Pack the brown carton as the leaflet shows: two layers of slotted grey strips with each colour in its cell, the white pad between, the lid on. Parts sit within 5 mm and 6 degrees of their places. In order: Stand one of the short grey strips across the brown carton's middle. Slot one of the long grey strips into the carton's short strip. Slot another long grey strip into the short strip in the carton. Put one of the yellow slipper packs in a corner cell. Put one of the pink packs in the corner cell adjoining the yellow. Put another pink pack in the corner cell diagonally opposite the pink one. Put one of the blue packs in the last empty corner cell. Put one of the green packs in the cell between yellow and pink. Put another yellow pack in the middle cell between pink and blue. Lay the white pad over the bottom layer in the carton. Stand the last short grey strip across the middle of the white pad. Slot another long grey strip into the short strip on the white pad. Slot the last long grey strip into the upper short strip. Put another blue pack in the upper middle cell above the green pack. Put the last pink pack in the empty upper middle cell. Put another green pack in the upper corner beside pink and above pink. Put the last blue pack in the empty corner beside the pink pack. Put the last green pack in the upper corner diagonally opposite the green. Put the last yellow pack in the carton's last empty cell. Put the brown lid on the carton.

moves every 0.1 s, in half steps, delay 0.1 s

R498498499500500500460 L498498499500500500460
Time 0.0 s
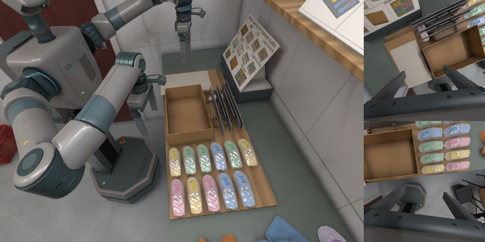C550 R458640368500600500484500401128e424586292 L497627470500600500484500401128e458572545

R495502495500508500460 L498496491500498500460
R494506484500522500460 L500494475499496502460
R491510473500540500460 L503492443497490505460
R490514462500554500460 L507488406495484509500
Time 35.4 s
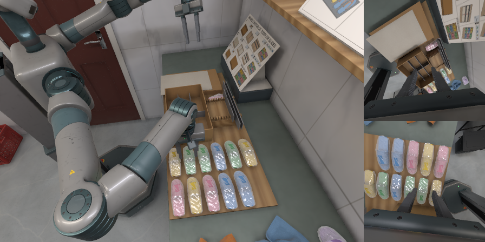C550 R496666340500600500401500489051e442600274 L507614477511592462594479475048e416571506

R517502351e427504470
R519506354e440500478
R517522368e451500483
R514546394e471504492
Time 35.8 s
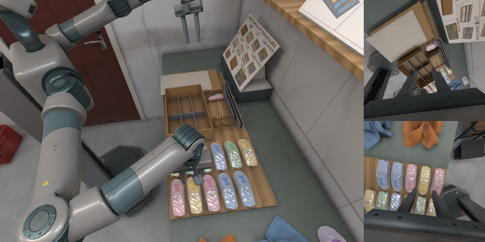C550 R500667310500600501401500489051e425601267 L507614477511592462594479475048e416571506

R507568427e488508497
R505580460
R501574482
R500556494
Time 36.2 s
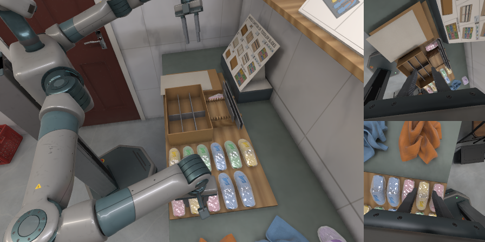C550 R501680298499600500401499489051e423602266 L507614477511592462594479475048e416571506

R497532497
R496514501
R498502501
hold
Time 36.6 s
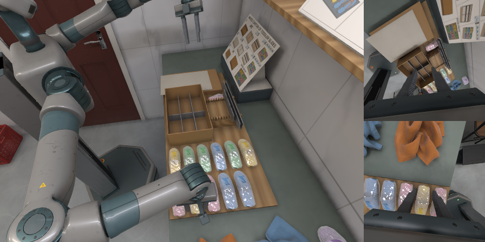C550 R501686297500600500401500489051e423601266 L507614477511592462594479475048e416571506

hold
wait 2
R499496502
hold
hold
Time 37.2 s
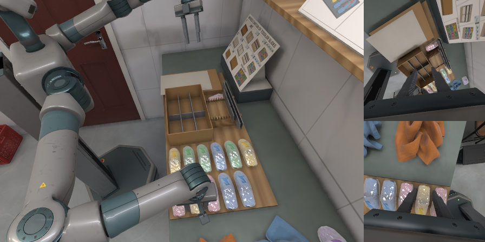C550 R502686298500600500401500489051e424601266 L507614477511592462594479475048e416571506

hold
R498508499
R499518498
R497532497
R497542497e513510506
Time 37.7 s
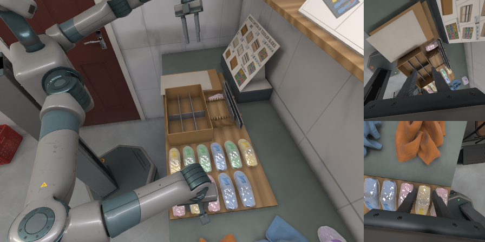C550 R502688297500600500401500489051e424601267 L507614477511592462594479475048e416571506

R496546499 Le505502491
R498546499e514508504
R498538499 Le506508487
R499524502e517498507
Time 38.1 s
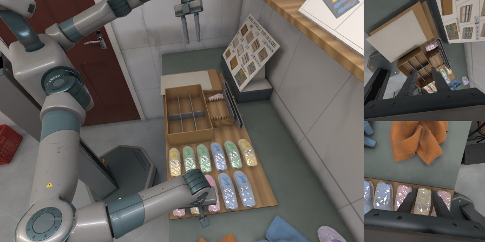C550 R502696297500600500401500489051e426603267 L507614477511592462595479475048e416571506

R499510502 Le503498495
Re504504501
R496500499
hold
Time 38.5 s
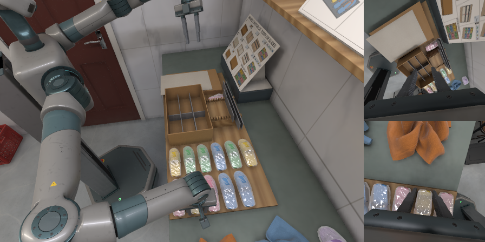C550 R502699297500600500401500489051e427603267 L507614477511592462594479475048e416571506

hold
R498498501500500500495
hold
R496498501500500500495
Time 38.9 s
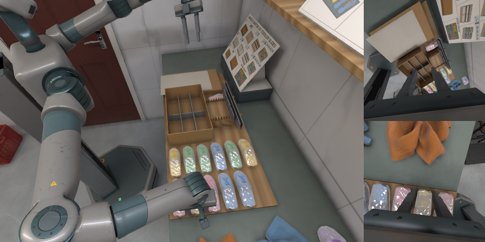C550 R502699297500600500401500489047e427603267 L507614477511592462594479475048e416571506

hold
R498496499500500500495
R498496499
R498496499500500500495
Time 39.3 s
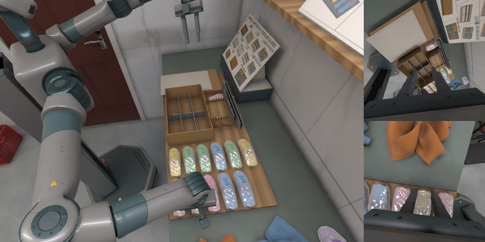C550 R502699297500600500401500489042e427603267 L507614477511592462594479475048e416571506

hold
R498498501
R498498501501500498505
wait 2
R496482501
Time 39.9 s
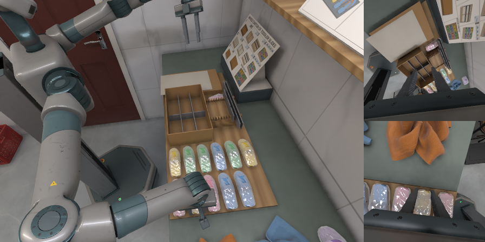C550 R502699297500600500401500489042e427603267 L507614477511592462594479475048e416571506

R498462501
R498426499e490500497
R498394501e487494494
R498366506e488492497 Le505502491
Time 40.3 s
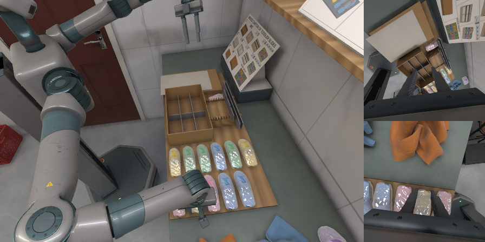C550 R502691297501600500401501489042e424602266 L507614477511592462594479475048e416571506

R495358517e500492500
R501366552e523490506
R501392589498498499500e548490515
R504432623e568494523
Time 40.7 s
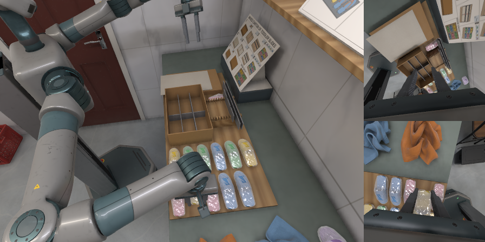C550 R502668302501600500401501489042e425601267 L506614477511592462594479475048e416571506

R505464644499498498500e586494534
R506486655e598496543
R503494658499498498500
R503496658499498496500
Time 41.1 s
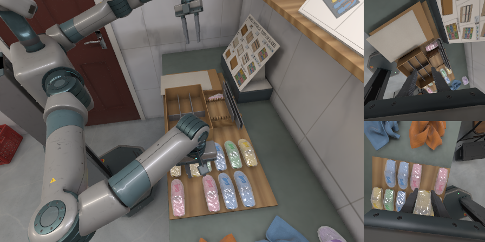C550 R504662327502600498401502488042e441600273 L507614477511592462594479475048e416571506

R503498658
R505498657501500496500
R505498657501500496500
R504498656499498496500
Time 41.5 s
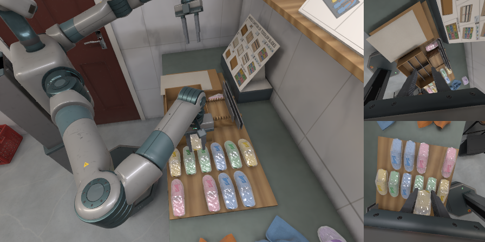C550 R505661354505600497401504488042e461598286 L507614477511592462594479475048e416571506

R504498656499498496500
R504498656499498496500e608494622 Le505502489
R504496656
R504496656499498496500
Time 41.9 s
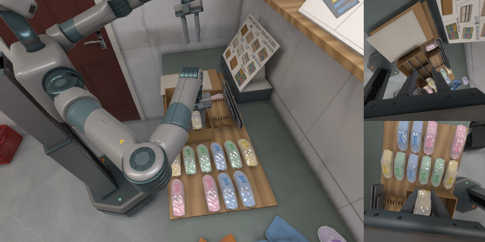C550 R507662382507600496401506487042e480598306 L507614477511592462595479475048e416571506

R504496656499498496500
R504498654499498496500
R505498650499500496500
R504504632499500496500e545498632
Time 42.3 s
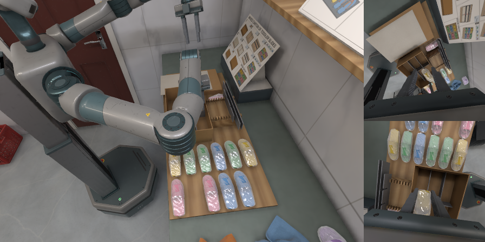C550 R508662409509599494401508486042e494597332 L507614477511592462594479475048e416571507

R501512606
R499520566
R497524532
R499516510
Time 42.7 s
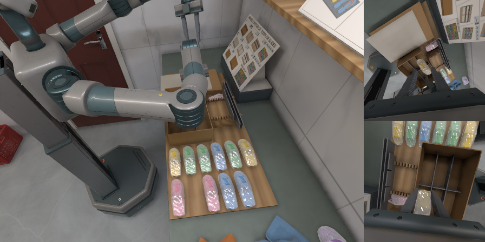C550 R509664427510599493401509486042e498598346 L507614477511592462594479475048e416570507

hold
hold
R496498501
hold
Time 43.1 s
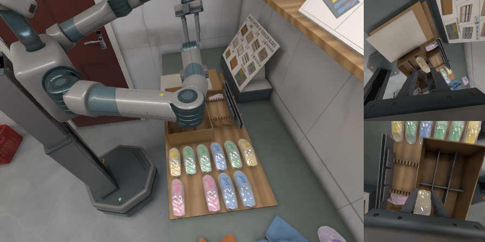C550 R509666427510599494401509486042e498599346 L507614477511592462594479475048e416570507

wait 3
R496498499
hold
hold
R498512501493500496500
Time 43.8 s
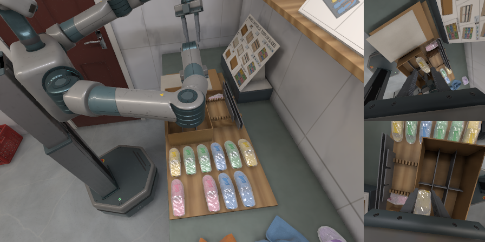C550 R509666427510599494401509486042e498599346 L507614477511592462594479475048e416570507

R497526505485502494500
R496546507477504492500
R497556510472504490500
R499564510468506489500
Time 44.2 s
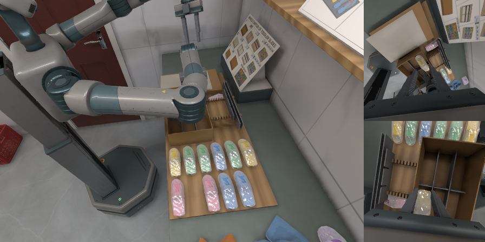C550 R509673428514598483402511486042e499601355 L507614477511592462594479475048e416570507

R497562510468506489500
R497552510474504489500
R496536507481502493500
R497520503
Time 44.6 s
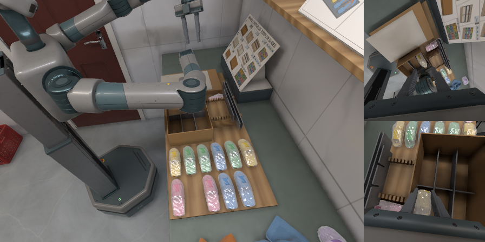C550 R509683430518592466402514487042e500606369 L507614477511592462595479475048e416570507

hold
hold
R498496499501500498500
hold
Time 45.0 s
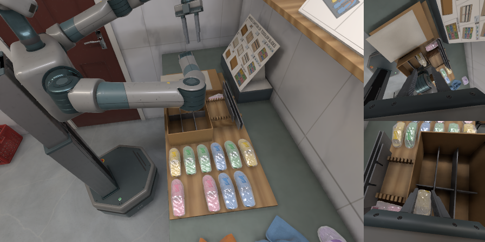C550 R509685430518592464402515487042e500607370 L507614477511592462594479475048e416570507

hold
R498498501500500500510
R498498501500500500507
hold
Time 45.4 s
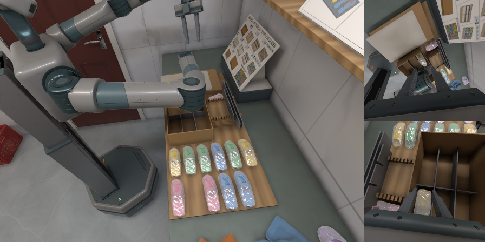C550 R509685430519591464402515487051e500607371 L507614477511592462594479475048e416570507

hold
R496494499
R492482500505500503500
R489462503511500507500
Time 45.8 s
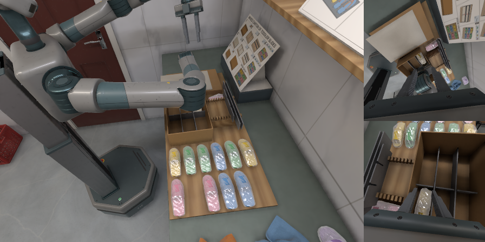C550 R509684430518592465402515487049e500606370 L507614477511592462594479475048e416570507

R482430505522500512500e501466457
R476404504527500514500e500454438
R479390486525500513500
R488396461518500509500
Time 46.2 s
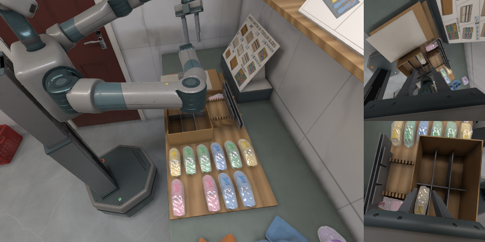C550 R506670430512597478401510488049e500599360 L507614477511592462594479475048e416571507

R501428419511500507500
R509464380507500506500
R512490354507500506500
R515496345505500503500
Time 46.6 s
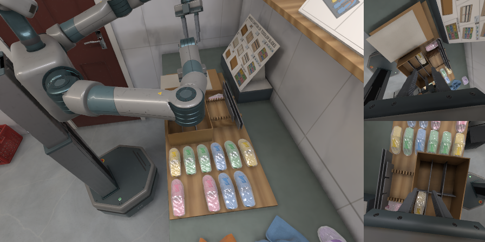C550 R507661412508598485401507489049e495596338 L507614477511592462594479475048e416571506

R515498345505500503500
R514498346505500503500
R514498346505500503500
R512498346505500503500
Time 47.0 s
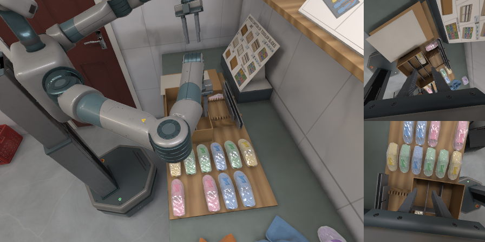C550 R510661385506599489401505489049e483598311 L507614477511592462594479475048e416571507

R515496345505500503500
R515498345505500503500
R515498345503500503500
R512498346503500503500
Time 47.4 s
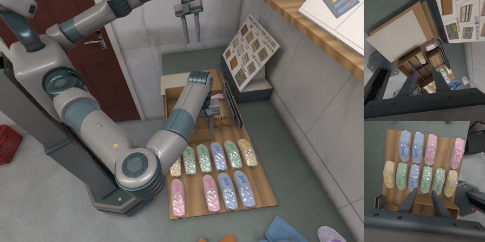C550 R513661357504600493401503489049e465598290 L507614477511592462594479475048e416571507

R514496346505500503500e410504426
R514498346506500502500e415508438 Le508506486
R515498345506500502500e423508448
R514502346504500501500e432506461
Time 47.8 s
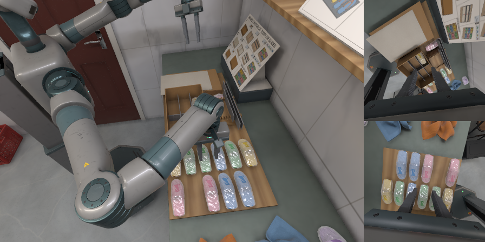C550 R516661330502600497401502488049e449599278 L507614477511592462594479475048e416571506

R513518352503500503500e444506470
R511536366503500503500
R510560393
R507578421502500501500
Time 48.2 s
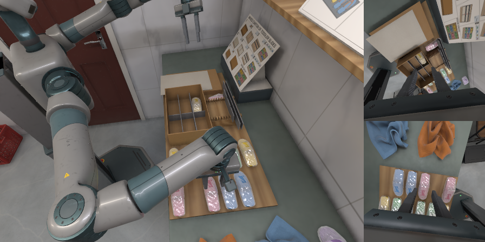C550 R518667306500600500401500488049e440600273 L507614477511592462594479475048e416571506

R503590451
R501588473
R499570489e511506507
R499548498e507506504
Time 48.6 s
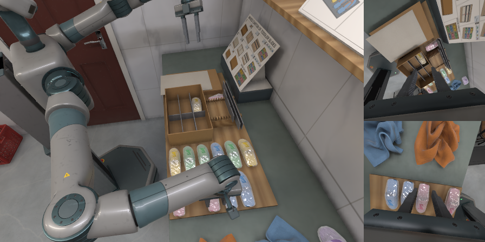C550 R519682299499600500401499488049e439600272 L507614477511592462594479475048e416571507

R498524499e507506504
hold
hold
R496498501
